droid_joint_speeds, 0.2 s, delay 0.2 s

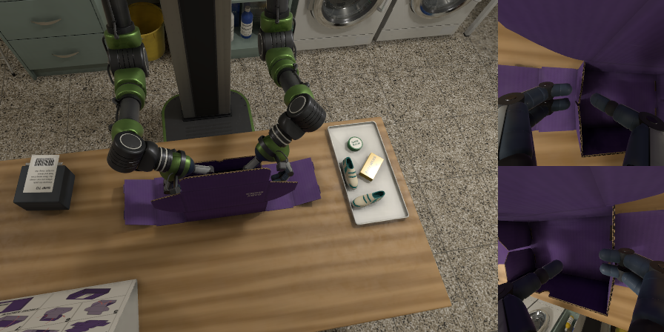R joints 0 17 91 60 -92 96, 603 -74 80, 20 35 -92, 6 -94 -34, 48, tips 0 -33 129, 12 32 130, -12 33 131. L joints 0 12 102 47 -88 88, 620 123 92, 45 -13 -89, -6 -99 11, 25, tips 0 21 129, 12 -20 130, -12 -21 131. Torso joints 653. Base. Camera 973 -38 1010, -41 12 -91, 16 98 6

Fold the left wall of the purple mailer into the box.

[0.00, 0.00, 0.00, 0.00, 0.00, 0.00, 0.56, 0.000, 0.000, 0.000, 0.000, 0.006, 0.002, 0.000, -0.005, 0.000, 0.50, 0.16, -0.31, 0.26, -0.49, -0.13, 0.81, 0.000, 0.000, 0.000, 0.000, 0.000, 0.000, 0.000, 0.000, 0.000, 0.000, 0.000, 0.000, 0.00]
